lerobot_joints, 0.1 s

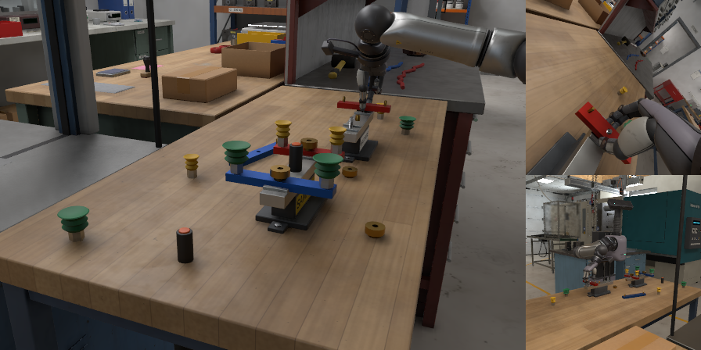R joints 144 103 46 92 42 95 -95, 356 -602 967, 4 -1 -100, -11 -99 1, 19, tips 12 24 104, 19 55 105, 5 55 105, -8 36 47. Torso joints 772. Base. Camera 288 456 1204, 25 -90 -37, -96 -27 2
{"j1.pos": 144.5, "j2.pos": 102.5, "j3.pos": 45.5, "j4.pos": 92.0, "j5.pos": 42.3, "j6.pos": 94.8, "j7.pos": -95.0, "grip.pos": 23, "thumb_x.pos": 11.7, "thumb_y.pos": 24.0, "thumb_z.pos": 103.9, "index_x.pos": 19.5, "index_y.pos": 54.9, "index_z.pos": 105.5, "middle_x.pos": 5.4, "middle_y.pos": 55.4, "middle_z.pos": 104.8, "ring_x.pos": -8.3, "ring_y.pos": 36.2, "ring_z.pos": 46.9, "t1.pos": 771.7, "forward.pos": 0.0, "left.pos": 0.0, "turn_left.pos": 0.0}

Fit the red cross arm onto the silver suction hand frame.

{"j1.pos": 144.3, "j2.pos": 102.6, "j3.pos": 45.2, "j4.pos": 91.9, "j5.pos": 42.3, "j6.pos": 94.5, "j7.pos": -94.8, "grip.pos": 5, "thumb_x.pos": 14.7, "thumb_y.pos": 44.0, "thumb_z.pos": 96.9, "index_x.pos": 18.1, "index_y.pos": 43.3, "index_z.pos": 102.0, "middle_x.pos": 4.7, "middle_y.pos": 45.8, "middle_z.pos": 101.0, "ring_x.pos": -8.3, "ring_y.pos": 35.8, "ring_z.pos": 47.2, "t1.pos": 771.7, "forward.pos": 0.0, "left.pos": 0.0, "turn_left.pos": 0.0}
